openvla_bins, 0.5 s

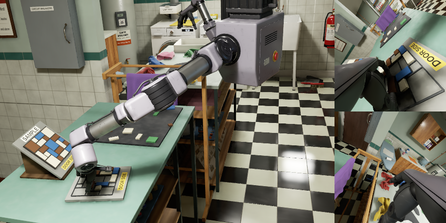R 121 -511 2164, 7 92 39, -80 -19 58, 96, tips 15 -12 123, 26 105 124, 5 106 125, -16 106 122, -40 102 103. L -291 278 1343, -14 89 44, 9 45 -89, 25, tips 15 -20 108, 23 -75 110, 5 -45 63, -12 -43 56, -28 -40 51. Base. Camera 783, -7 -92 -39

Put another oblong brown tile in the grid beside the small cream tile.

128 128 128 128 128 128 255 128 128 128 128 128 128 128 128 128 128 128 128 128 128 128 130 131 130 128 128 129 28 128 128 128 128 128 128 128 128 128 128 128 128 128 128 128 128 128 128
